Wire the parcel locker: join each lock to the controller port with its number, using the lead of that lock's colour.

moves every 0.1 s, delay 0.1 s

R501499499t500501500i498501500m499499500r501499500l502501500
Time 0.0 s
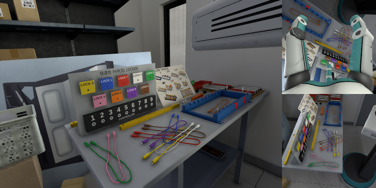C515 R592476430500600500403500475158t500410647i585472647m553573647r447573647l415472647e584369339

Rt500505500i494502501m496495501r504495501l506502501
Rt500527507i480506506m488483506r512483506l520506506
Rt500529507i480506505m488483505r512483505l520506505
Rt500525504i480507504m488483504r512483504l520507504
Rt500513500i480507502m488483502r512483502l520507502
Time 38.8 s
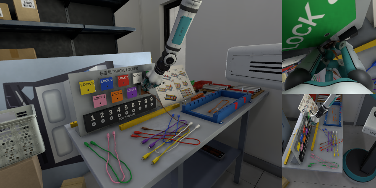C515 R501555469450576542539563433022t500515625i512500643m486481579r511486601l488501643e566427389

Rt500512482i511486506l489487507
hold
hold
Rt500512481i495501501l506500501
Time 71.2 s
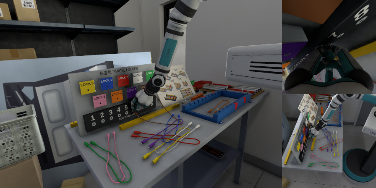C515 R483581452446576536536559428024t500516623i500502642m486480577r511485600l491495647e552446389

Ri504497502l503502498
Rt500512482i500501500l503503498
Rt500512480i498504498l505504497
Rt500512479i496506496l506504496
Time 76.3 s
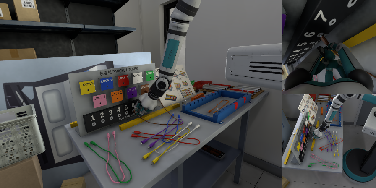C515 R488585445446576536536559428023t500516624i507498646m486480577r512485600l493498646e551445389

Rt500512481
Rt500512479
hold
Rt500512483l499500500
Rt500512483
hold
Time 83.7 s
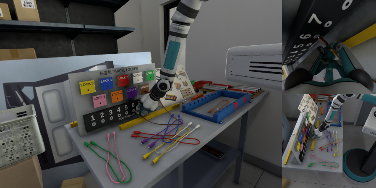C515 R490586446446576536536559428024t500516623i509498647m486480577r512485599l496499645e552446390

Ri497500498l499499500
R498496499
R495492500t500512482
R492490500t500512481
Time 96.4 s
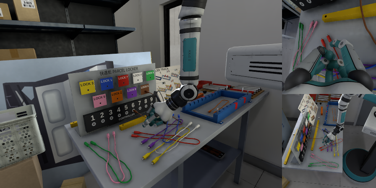C515 R498583406427565521563576482024t500516623i516495647m486480577r512485600l484495647e551441386

Rt500511483
R499500501
R491506504500499500500
R482513507t500512482
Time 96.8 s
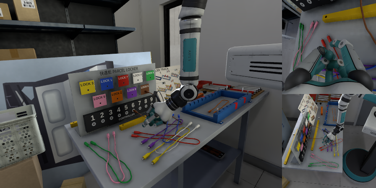C515 R497584407427565520563576482024t500516624i516495647m486480577r512485600l484495647e551441386

R478519508500499500500t500512481
R480520508t500512479
R487517505t500512480
R494513502t500511483
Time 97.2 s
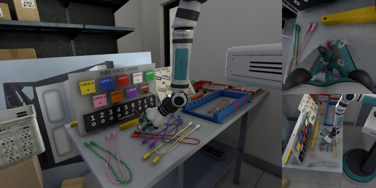C515 R487593410427565519563576483024t500516623i516495647m486480577r512485599l484495647e546451386

R499507500
hold
Rt500512482
Rt500512481
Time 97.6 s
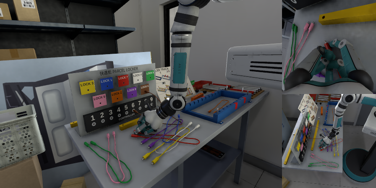C515 R487595411427565519563576483024t500516623i516495647m486480577r512485599l484495647e545453386

R500500500t500512480l502501500
Ri486505494l514504494
Rt500512483
R502500499t500512483i486505493l514505492
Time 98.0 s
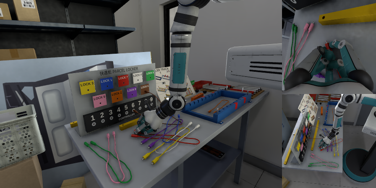C515 R487595411427566519563576483024t500516622i513496646m486480577r512485599l488496646e545453386

Ri484505490l516505489
Rt500512482
Rt500512481
Rt500512480i484504490
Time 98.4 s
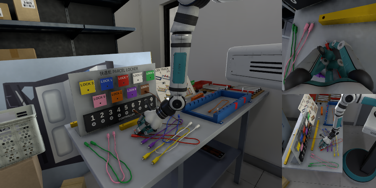C515 R487595411427565519563576483024t500516623i512497646m486480577r512485599l489497646e545453386

hold
Rt500511483l516504490
hold
hold
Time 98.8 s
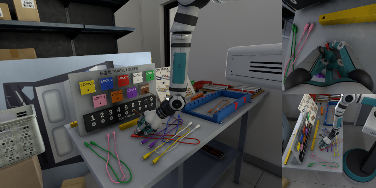C515 R487595411427565519563576483024t500516622i512497646m486480577r512485599l489497646e545453386

R499488500
R498474502
R499464506497501499500
R503459511493502497500
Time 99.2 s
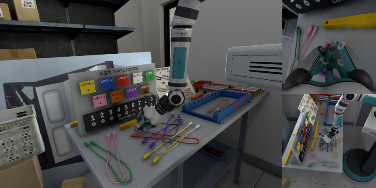C515 R486588412427566519563575482024t500516623i512499646m486480577r512485599l489500645e546448385

R509460517491504494500
R515464521490506492500
R517467523491508489500
R517469523494509486500
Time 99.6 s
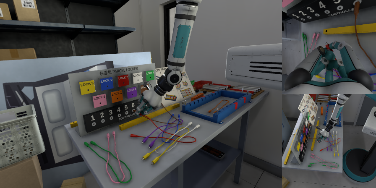C515 R490572420436575515569565468024t500516623i512499646m486480577r512485599l489500645e554431383

R515471522498510486500
R515474520502511486500
R515477520505513486500
R516480521508514487500
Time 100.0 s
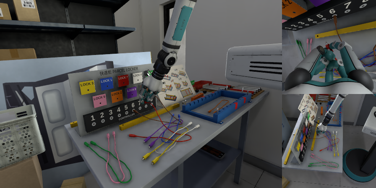C515 R497560430456587523575550456024t500516623i512499646m486480577r512485599l489500645e560419377

R513490515507510490500
R508501507505506494500
R504506505504504496500
R503506505504504498500
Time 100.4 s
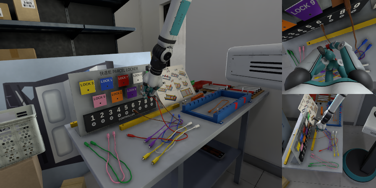C515 R502557437471589536574544450024t500516623i512499646m486480577r512485599l489500645e560416374

R505507504505504498500
R505507503504504498500
R505508503504504497500
R504517505506505496500
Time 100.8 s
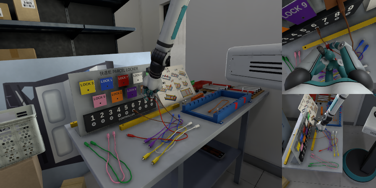C515 R503561440477587543572545448024t500516623i512499646m486480577r512485599l489500645e557419374

R502528507509506496500
R498533512512507499500
R493534517514506502500
R490530520512504503500
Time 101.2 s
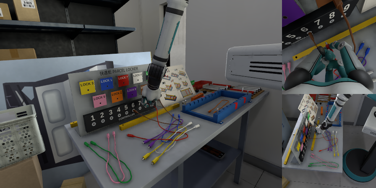C515 R503573445484580557569551448024t500516623i512499646m486480577r512485599l489500645e549430377

R489522519507502503500
R491513514503501502500
R496505506
R500500501
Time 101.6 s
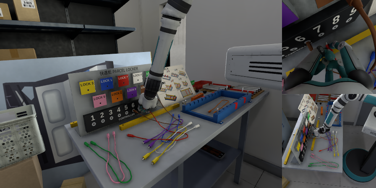C515 R498582452483574565566557451024t500516623i512499646m486480577r512485599l489500645e544444380

hold
hold
R498499503
R494500508
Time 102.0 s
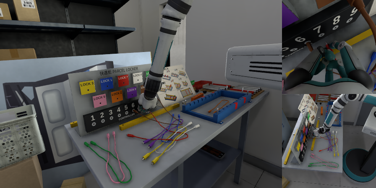C515 R497582452483574565566558451024t500516623i512499646m486480577r512485599l489500645e543445381

R492500509
R493499509
R495499506
R497499504
